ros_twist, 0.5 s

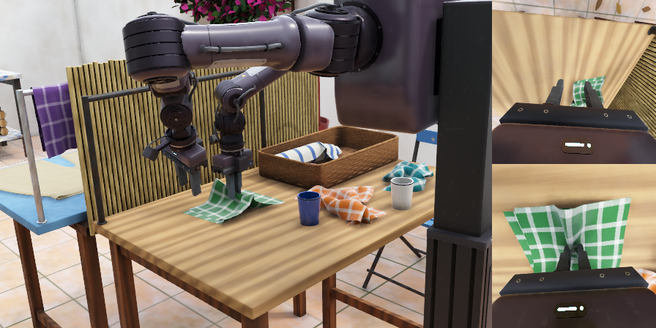R 552 -38 38, 0 0 -100, -13 -99 0, 12. L 460 218 159, 22 -29 -93, 96 -13 26, 40. Camera -448 1068 583, 62 -72 -29, -77 -64 -5

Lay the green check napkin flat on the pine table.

right_twist: {linear: {x: -0.004, y: -0.007, z: 0.078}, angular: {x: -0.01, y: -0.04, z: 0.00}}
right_gripper: {position: 0.007}
left_twist: {linear: {x: -0.001, y: 0.000, z: 0.000}, angular: {x: 0.00, y: 0.00, z: 0.00}}
left_gripper: {position: 0.040}
